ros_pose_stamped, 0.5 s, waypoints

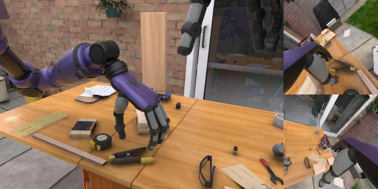R 663 33 436, 0 0 -100, 100 0 0, 168, tips 26 -19 216, 37 182 218, 7 183 219, -22 184 213, -49 181 180. L 537 299 71, 0 0 -100, -70 71 0, 100, tips 26 -19 218, 37 -145 219, 7 -145 219, -22 -146 213, -48 -150 191. Camera 345 -361 483, 28 90 -33, 95 -30 1
right_pose: {position: {x: 0.6626, y: 0.0326, z: 0.4358}, orientation: {x: 0.707, y: 0.707, z: 0.002, w: 0.002}}
right_gripper: {position: 0.1680}
right_thumb: {thumb_x: 0.0262, thumb_y: -0.0185, thumb_z: 0.2162}
right_index: {index_x: 0.0369, index_y: 0.1824, index_z: 0.2183}
right_middle: {middle_x: 0.0070, middle_y: 0.1831, middle_z: 0.2193}
right_ring: {ring_x: -0.0219, ring_y: 0.1838, ring_z: 0.2128}
right_little: {little_x: -0.0491, little_y: 0.1808, little_z: 0.1800}
left_pose: {position: {x: 0.5369, y: 0.2988, z: 0.0705}, orientation: {x: -0.378, y: 0.926, z: 0.000, w: 0.001}}
left_gripper: {position: 0.1001}
left_thumb: {thumb_x: 0.0259, thumb_y: -0.0186, thumb_z: 0.2176}
left_index: {index_x: 0.0368, index_y: -0.1450, index_z: 0.2194}
left_middle: {middle_x: 0.0069, middle_y: -0.1448, middle_z: 0.2189}
left_ring: {ring_x: -0.0216, ring_y: -0.1459, ring_z: 0.2128}
left_little: {little_x: -0.0481, little_y: -0.1496, little_z: 0.1913}

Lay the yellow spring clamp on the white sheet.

right_thumb: {thumb_x: 0.0261, thumb_y: -0.0185, thumb_z: 0.2162}
left_pose: {position: {x: 0.5037, y: 0.2804, z: 0.0701}, orientation: {x: -0.119, y: 0.993, z: 0.000, w: -0.001}}
left_gripper: {position: 0.1000}
left_thumb: {thumb_x: 0.0260, thumb_y: -0.0186, thumb_z: 0.2176}
left_index: {index_x: 0.0368, index_y: -0.1452, index_z: 0.2194}
left_ring: {ring_x: -0.0215, ring_y: -0.1460, ring_z: 0.2129}
left_little: {little_x: -0.0483, little_y: -0.1495, little_z: 0.1910}
